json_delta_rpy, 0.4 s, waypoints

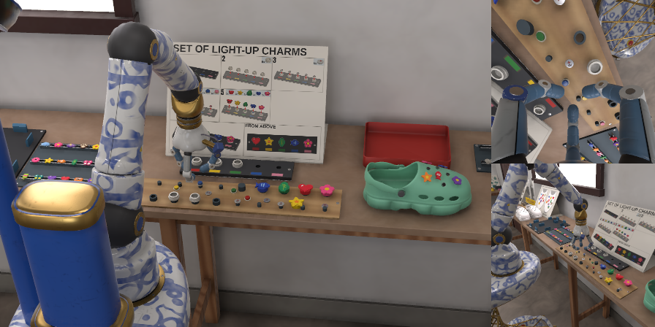R 460 -59 50, 0 1 -100, -48 88 0, 30, tips 0 -23 132, 20 12 132, -20 11 132. Base. Camera -1129 -495 1236, 80 15 -58, 16 -99 -4

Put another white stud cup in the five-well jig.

{"arm": {"position": {"x": -52.2, "y": 43.3, "z": -2.4}, "rotation": {"roll": -0.1, "pitch": 0.7, "yaw": 0.0}, "thumb": {"thumb_x": 0.0, "thumb_y": 0.7, "thumb_z": 0.1}, "index": {"index_x": -0.6, "index_y": 0.5, "index_z": -0.1}, "middle": {"middle_x": -0.1, "middle_y": 0.1, "middle_z": -0.1}}}
